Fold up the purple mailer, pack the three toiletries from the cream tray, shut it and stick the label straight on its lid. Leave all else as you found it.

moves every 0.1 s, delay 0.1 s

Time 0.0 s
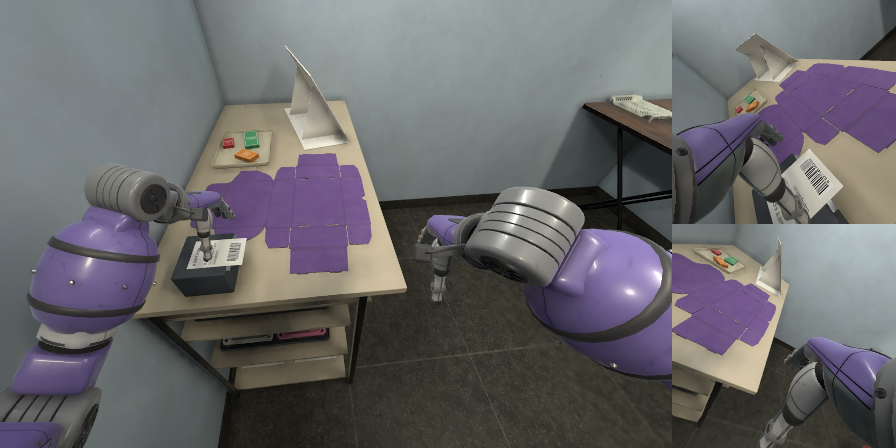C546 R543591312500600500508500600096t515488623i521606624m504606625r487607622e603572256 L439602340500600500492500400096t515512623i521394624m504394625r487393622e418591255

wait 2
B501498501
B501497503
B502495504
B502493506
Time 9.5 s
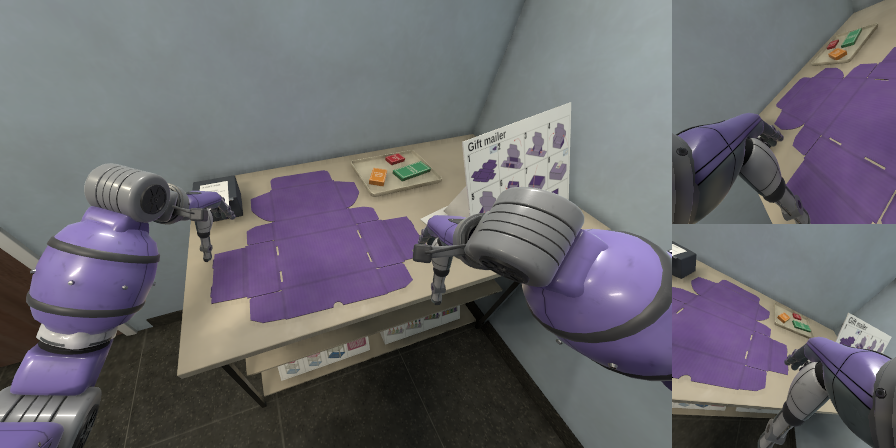C546 R543591312500600500508500600096t515488623i521606624m504606625r487607622e603572256 L439602340500600500492500400096t515512623i521394624m504394625r487393622e418592255

hold
hold
hold
hold
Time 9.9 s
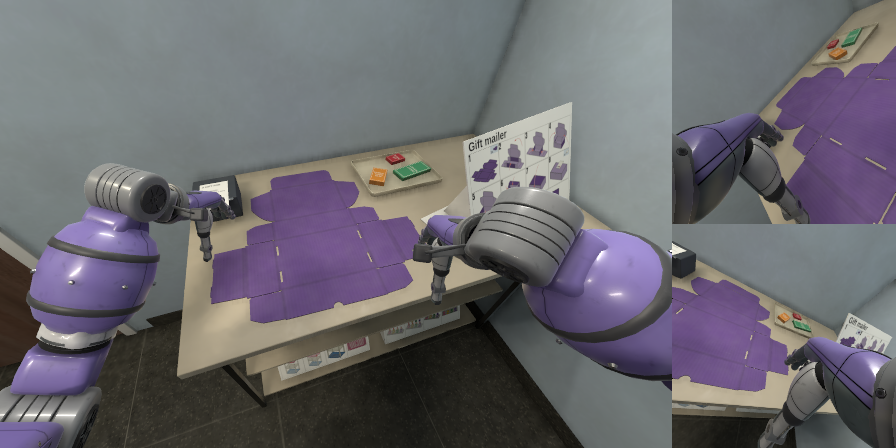C546 R543591312500600500508500600096t515488623i521606624m504606625r487607622e603572256 L439602340500600500492500400096t515512623i521394624m504394625r487393622e418591255

Lt504498501i500498499
Lt530479502i501490496m500493499r500498499
Lt555449491i503474485m500482496r499488496
Lt554422471i505467477m500469489r497480491
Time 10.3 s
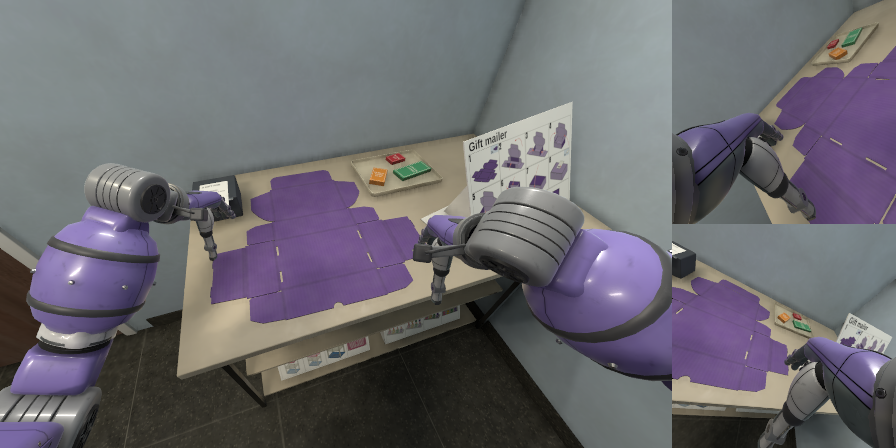C546 R543591312500600500508500600096t515488623i521606624m504606625r487607622e603572256 L439602340500600500492500400096t534501625i522390622m504389625r487392621e418591255

Lt520412454i505473478m500463480r496468480
Lt489433461i503483483m500476485r496476483
Li501492492m501489491r498486488
Lt486488495i501497497m501496496r499499499
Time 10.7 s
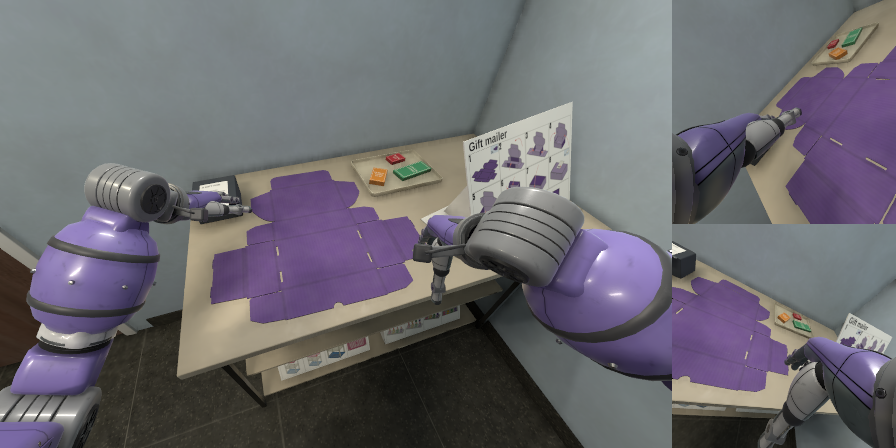C546 R543591312500600500508500600096t515488623i521606624m504606625r487607622e603572256 L439602340500600500492500400035t569405578i526359600m504351607r483359602e418591255

Lt493500504i501507507m500516512r500508507
Lt491509512i502518516m500574518r503547521
Lt485516515i502522517m501606483r506591501
Lt478517513i501522513m501584446r507592455
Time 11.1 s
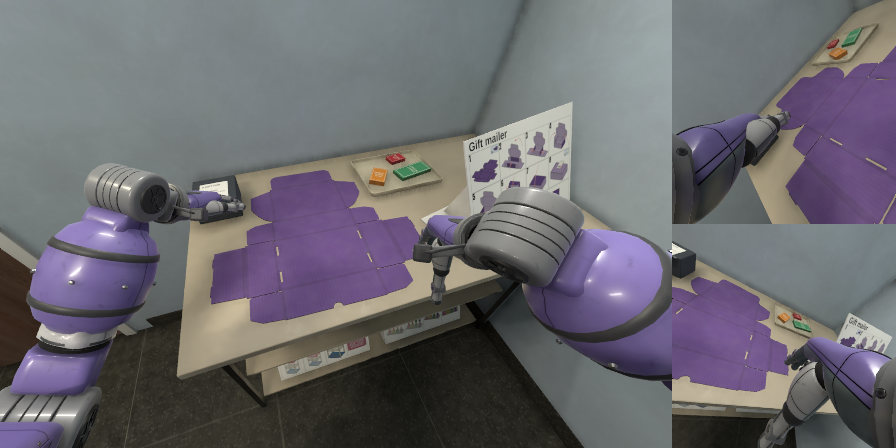C546 R543591312500600500508500600096t515488623i521606624m504606625r487607622e603572256 L439602340500600500492500400005t554405585i528370610m504400626r485389619e418591255

Lt480511506i501513507m501536447r504553439
Lt489507502i500509504r502513460
Lt497504500m500500493
Lt500503501m500499494r500499495
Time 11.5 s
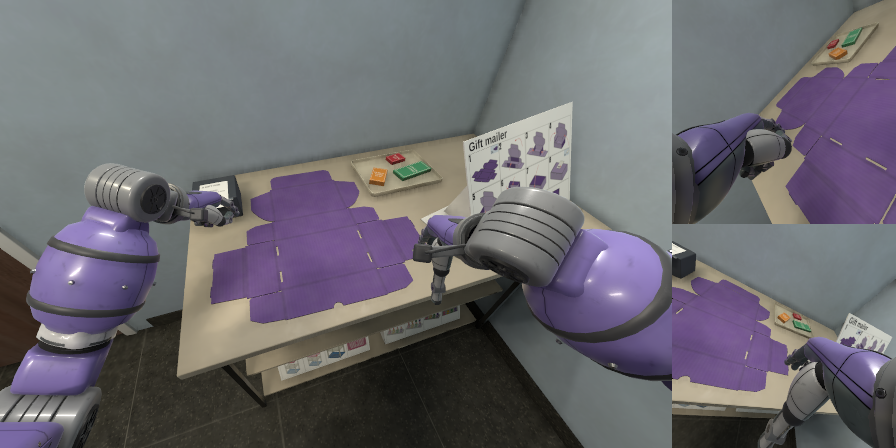C546 R543591312500600500508500600096t515488623i521606624m504606625r487607622e603572256 L439602340500600500492500400000t533419594i529388621m505461569r490464563e418591255

Rt504502501i500502499
Rt531521502i501510496m500507499r500502499 Lt500501500
Rt555551491i503526485m500518496r499512496
Rt554578471i505533477m500531489r497520491
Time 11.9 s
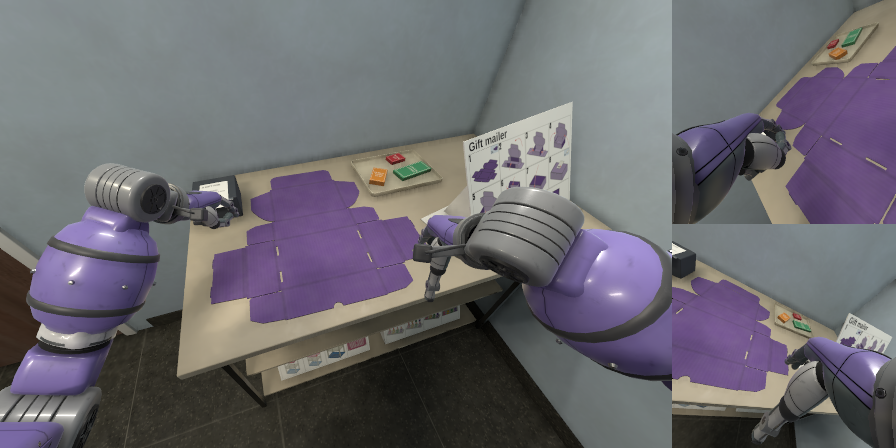C546 R543591312500600500508500600096t535499625i522610622m504611625r487608621e603572256 L439602340500600500492500400000t533421594i529390621m505460564r490462559e418591255

Rt519588454i505527478m500536480r496532480
Rt489567461i503517483m501524485r496524482
Rt479536478i501508492m501512490
Rt488511494i501503497m500505496r499501499
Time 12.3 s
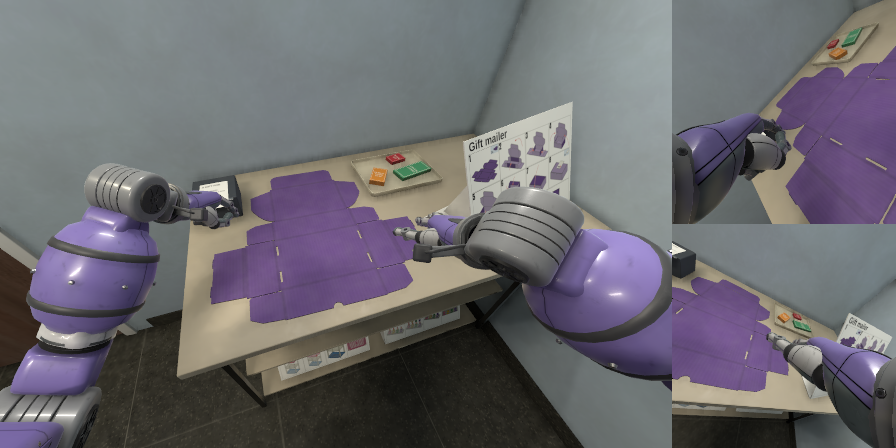C546 R543591312500600500508500600035t568595579i526641600m504649606r483641602e603572256 L439602340500600500492500400000t533421594i529390621m505460564r490462559e418591255

Rt493500504i501493507m500481513r500491508
Rt492491512i502482516m500430521r503451522
Rt485485515i502478517m501396487r506408499
Rt478483513i501479513m501416444r507410453
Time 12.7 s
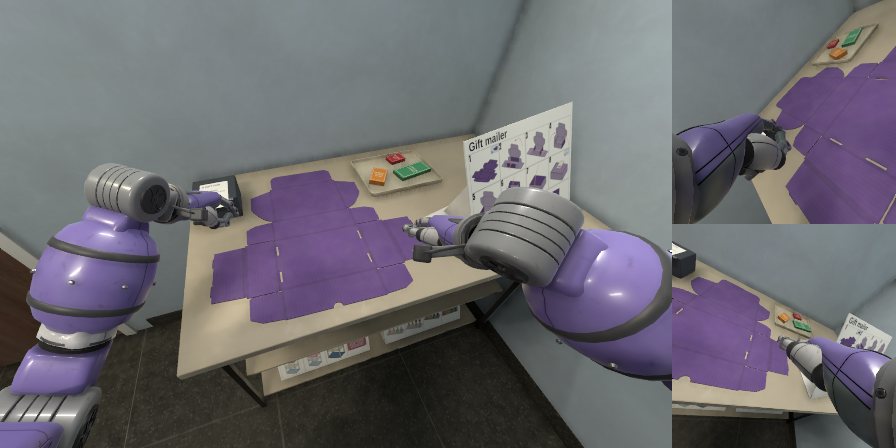C546 R543591312500600500508500600006t554595585i528630610m504602626r484610619e603572256 L439602340500600500492500400000t533421594i529390621m505460564r490462559e418591255

Rt481488507i501487507m501461442r505449438
Rt488492503i500490504
Rt497497500i500495502m500501491r500501487
Rt500497500r500501497
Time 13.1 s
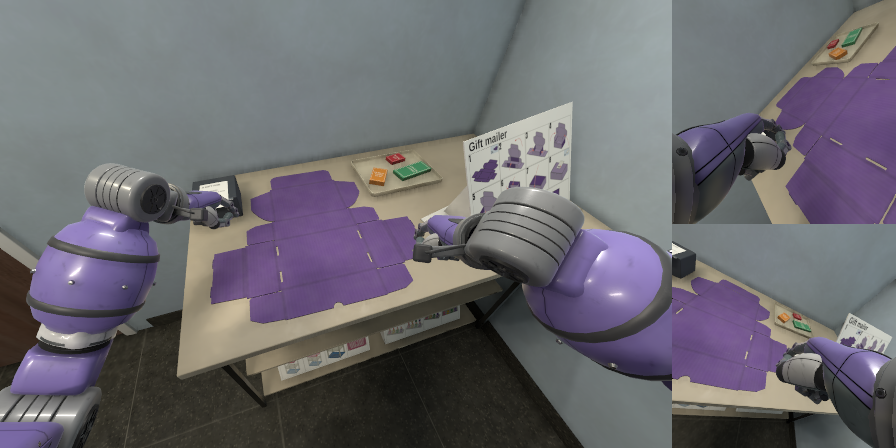C546 R543591312500600500508500600000t533580595i529611621m505540566r490537561e603572256 L439602340500600500492500400000t533421594i529390621m505460564r490462559e418591255

R500505508501498500500 L498504501501503500500
R500514525502495500500 L493514504503511499500
R501522539503492501500t499499500 L489521506504516498500
R501524544504491501500 L487523507504518498500
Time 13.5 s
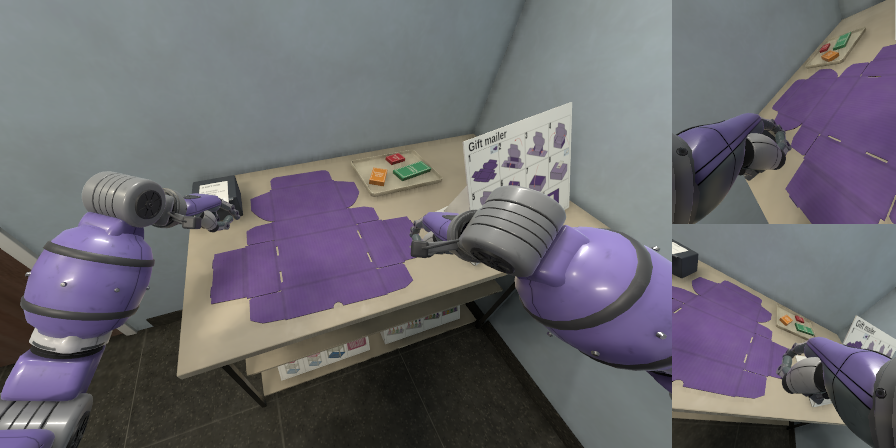C546 R543595320500600502503498600000t533578595i529610621m505541564r490538559e603573256 L437606341501600502481503402000t533421594i529390621m505460564r490462559e416591253

R501525543505491501500 L488523507504518498500
R501525543505490501500 L488524507505518498500
R501525543505490501500 L488524507505518498500
R501524544505491500500 L488523507505518498500
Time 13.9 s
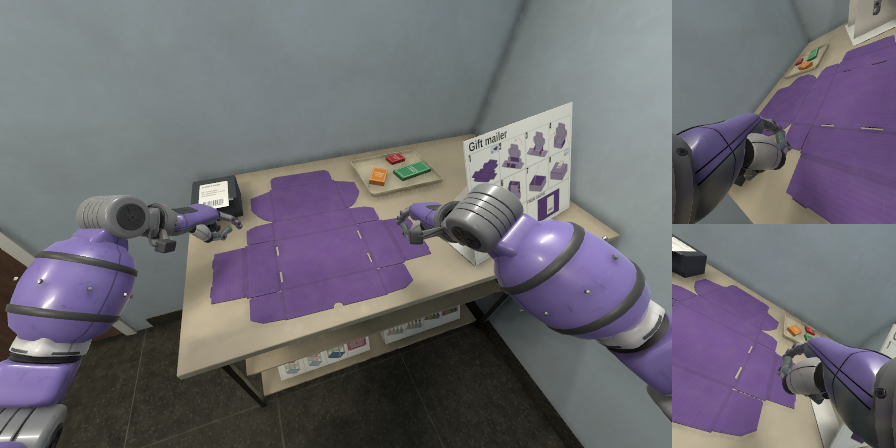C546 R543606339498600507489493599000t532578595i529610621m505541564r490538559e600574258 L432616344505600508456509411000t533421594i529390621m505460564r490462559e412590249

R501524544505491500500e486499516 L490518506504515499500
R501525544505491501500 L494509503
R501524544505491501500 L499502500501502500500
R501524543505491501500
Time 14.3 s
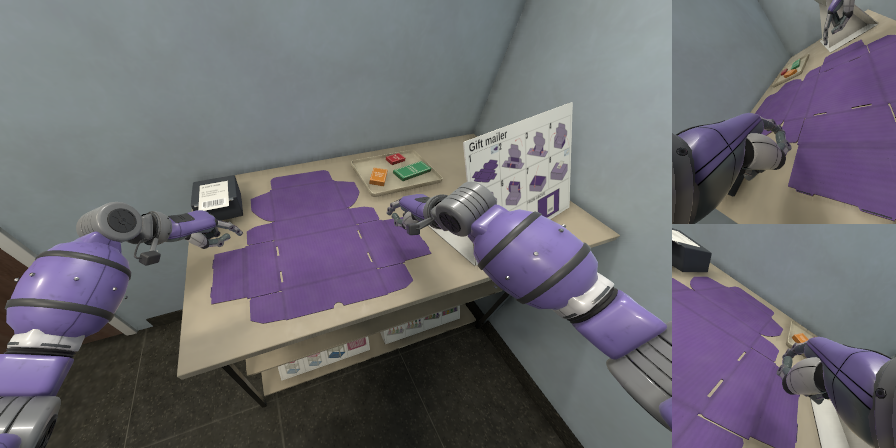C546 R543617358496599512476487596000t532578595i529610621m505541564r490538559e593574264 L429623347508599511442514420000t533421594i529390621m505460564r490462559e410588251

R501520536505492501500 L500500500
R501510518
hold
hold
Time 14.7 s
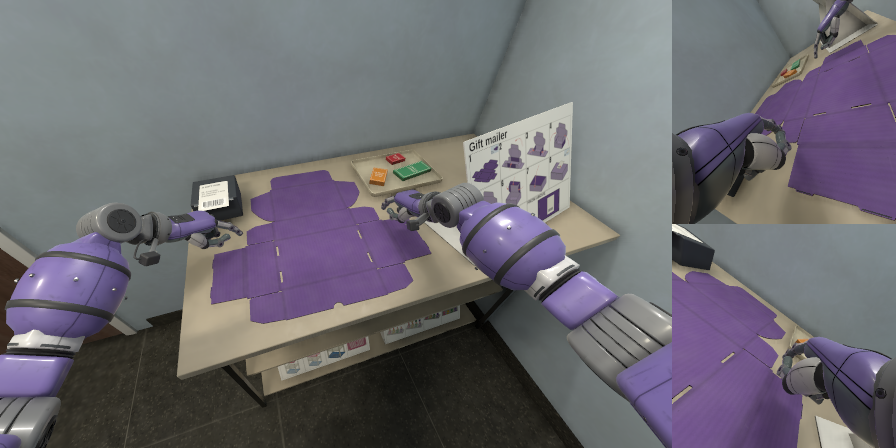C546 R543623369494599516467483593000t532578595i529610621m505541564r490538559e585573271 L429623346508599511441514420000t533421594i529390621m505460564r490462559e410588251

R500500500
R501506503 L498507501
R504519506 L494519503
R504525506 L494525504
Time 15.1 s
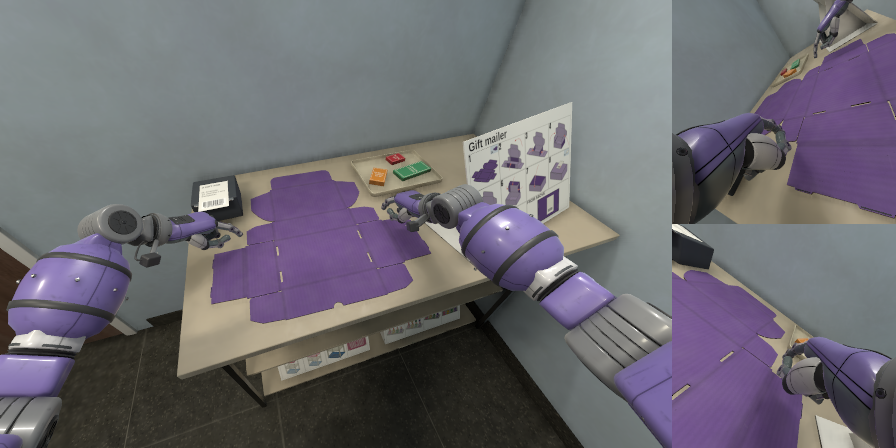C546 R544627371494598517467482593000t532578595i529610621m505541564r490538559e583574272 L428626347508599511441514420000t533421594i529390621m505460564r490462559e411589251

R502521503 L498521502
R499514498 L502514499
R497506494 L506506496
R499501488500499500500 L508501491500501500500
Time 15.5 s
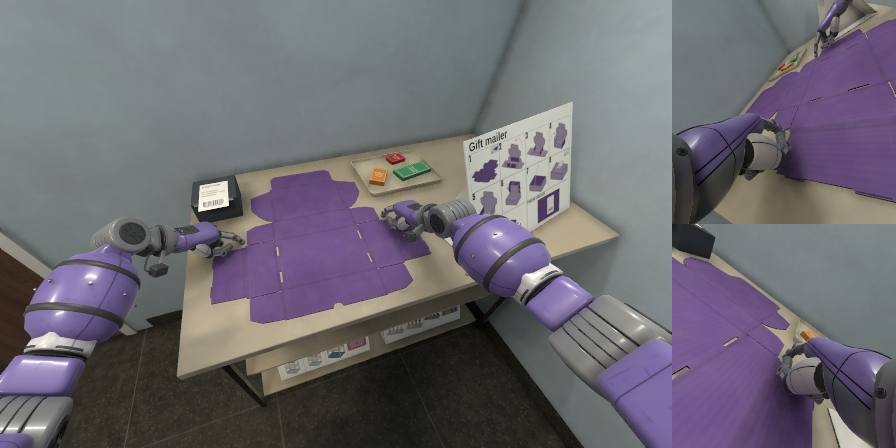C546 R544633371494598517467482593000t532578595i529611621m505541564r490538559e581575272 L428633347509599511441514420000t533421594i529390621m505460564r490462559e413590251

R505501480500497500500 L508501482500503500500
R511501471500496500500 L508501472501504499500
R515500463500494500500i500498501 L510501463501506499500e496507466
R516500458500491500500e538494470 L511502457502508499500i501502501
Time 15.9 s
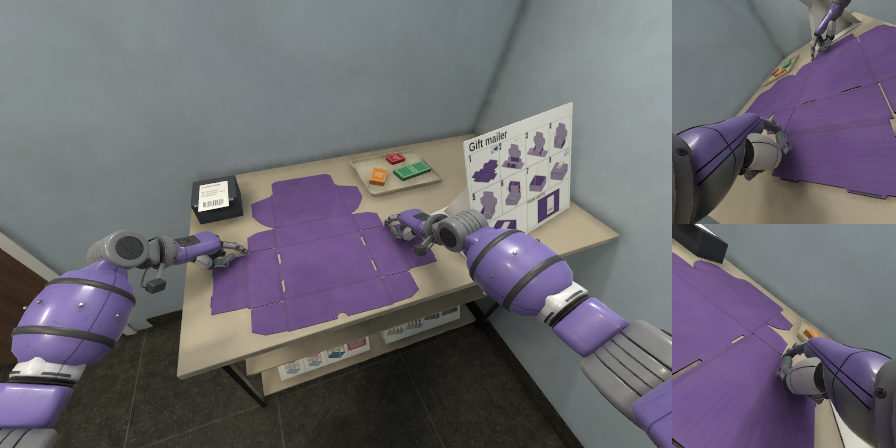C546 R547633361494598517463482591000t532578595i529612621m505541564r490538559e588577266 L431633338510599512438516423000t533421594i528389621m505460564r490462559e411591244

R516501454500489501500i500497501 L509502452502509498500
R509502455500487501500 L502502451502510497500
R498501462500485501500 L491503454502511497500
R488501469500484501500 L481504460502512497500
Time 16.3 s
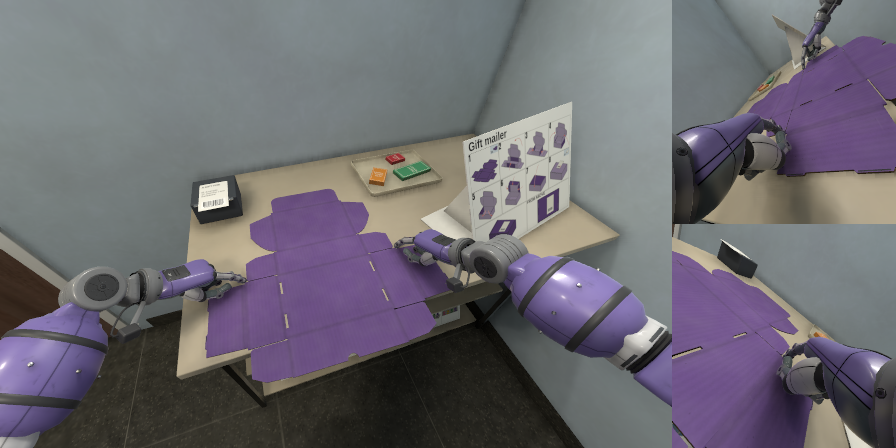C546 R552633340490598517446480582000t532578595i528610621m505541564r490538559e606573251 L433633316515598515428521434000t533421594i529390622m505460564r490462559e407591222

R479501479500484501500 L473503470502511497500
R475501486500486500500 L470503479501510497500
R475501491500489500500i501499500 L470503487500509497500i500501500
R478501493499492501500i502499500 L474502493500507498500
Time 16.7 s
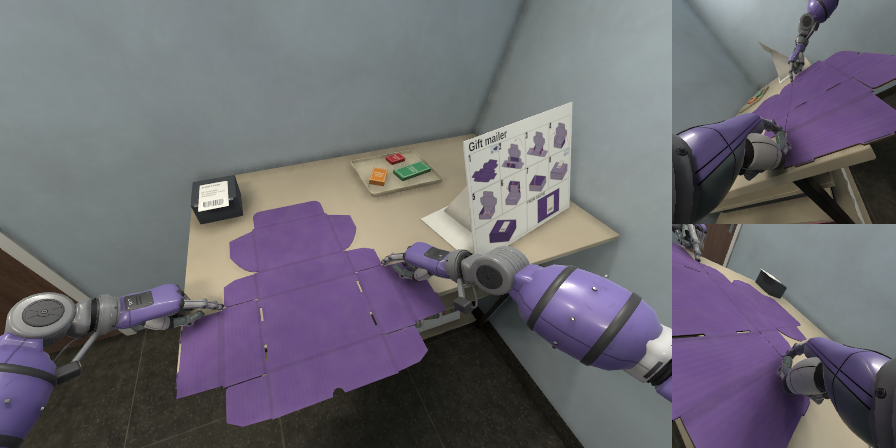C546 R543633333486598515432479570000t532578595i528609622m505541564r490538559e607572250 L423634306521597515420526445000t533421594i529390621m505460564r490462559e404588216

R482501495499495501500i502500500 L479501496501505499500
R488501497500497500500i502499501 L486501498500504500500
R494501499 L494501500500502500500
Ri501500500
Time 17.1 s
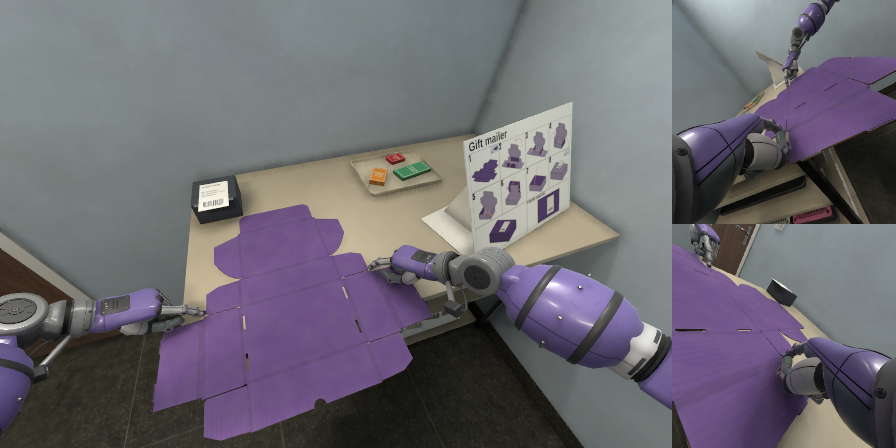C546 R537633332484598514428479566000t532578595i529609622m505541564r490538559e605573252 L415635304524596514417528452000t533421594i529390621m505460564r490462559e401586219

L500500500i499502500
hold
R501497501 L498497501i499502501
R502490504i501501500 L496491502i499503501
R495486498 L495490512501502498500i500500501
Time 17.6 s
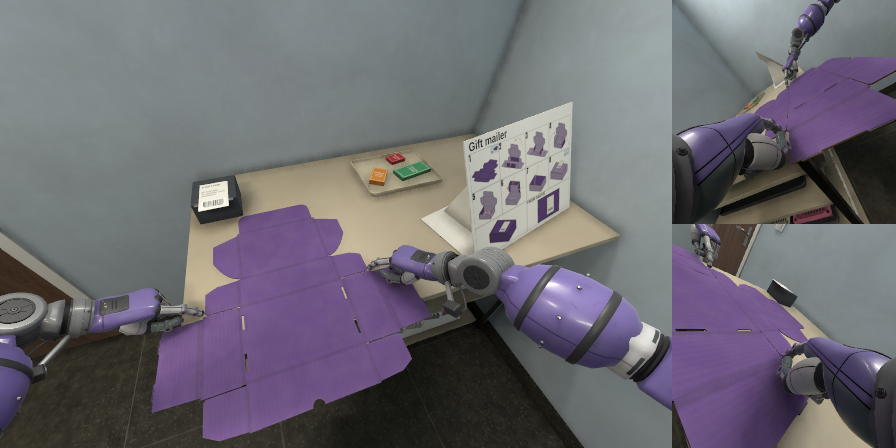C546 R537633332484598514427479566000t532578595i529609621m505541564r490538559e605573252 L415634304524596514417528452000t533421594i528391621m505460564r490462559e401585219

R481492479500499500500i499500500 L498498529503507493500i501498500
R469498465 L502504542504510490500
R465499461i499500500 L506505545504509491500
R465499461501500501500 L510506538504507494500
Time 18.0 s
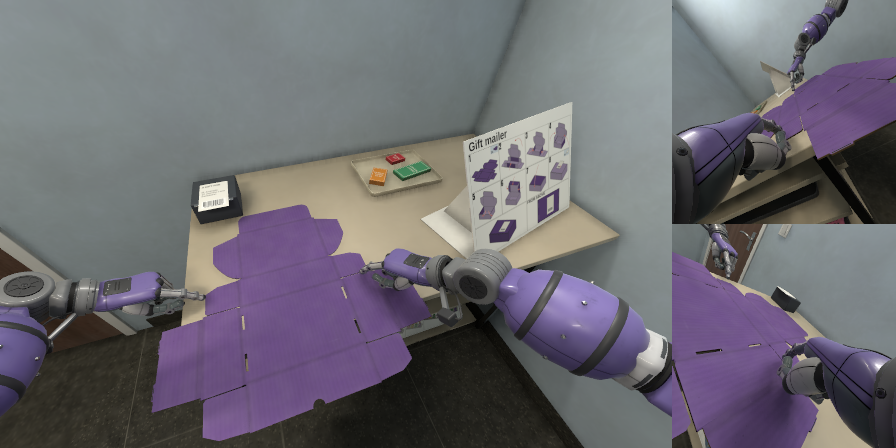C546 R528629322484598514427479565000t532578595i529609622m505541564r490538559e605577247 L415633318536592515416539462000t533421594i529390622m505460564r490462559e402585241

R465499460 L512509527502505497500
R465499459 L509509517
R465499460501500501500 L504506507500500500500
R465500461
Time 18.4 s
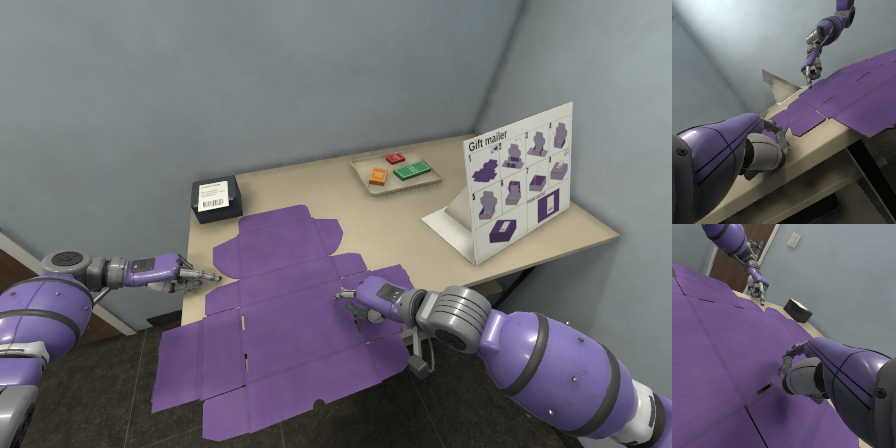C546 R514629306483597515427478565000t532578595i529610621m505541564r490538559e601584241 L419636328541590515416544468000t533421594i529390622m505460564r490462559e406584253

R464500460 L500500500
R466502462
R471508467
R479512475501499501500
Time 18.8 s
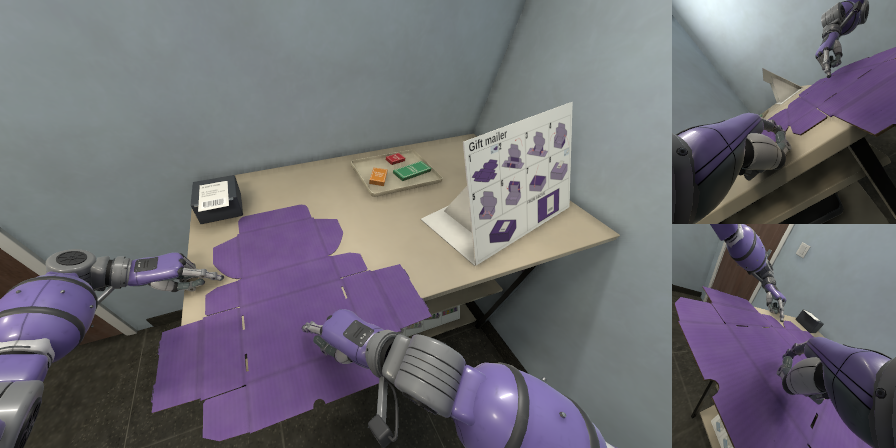C546 R499629290483597516427477565000t532578595i529610621m505541564r490538559e592593231 L419636328541590516416544468000t533421594i529390622m505460564r490462559e407584254

R491512487
R500510496500500500500
R502508499
R502507499
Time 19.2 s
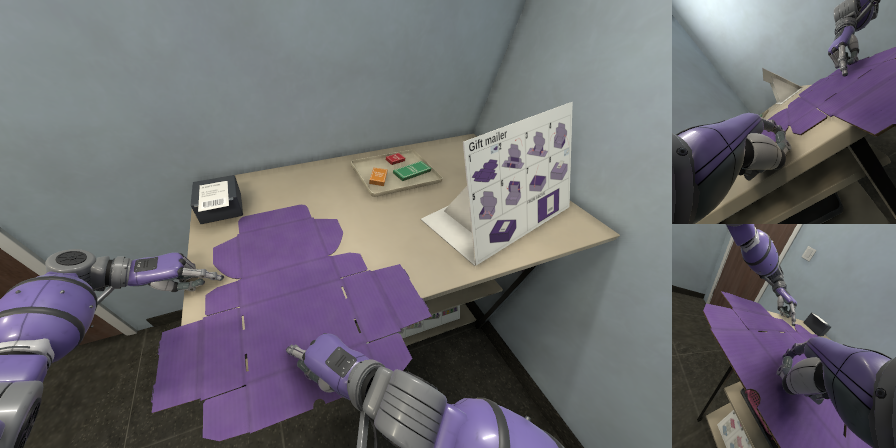C546 R494634283482597516427475564000t532578595i529611621m505541564r490538559e588597226 L419636328541590516416544468000t533421594i529390622m505460564r490462559e407584254

R502506499i500497501
L503500500
L510500501
Ri499495502 L515500501
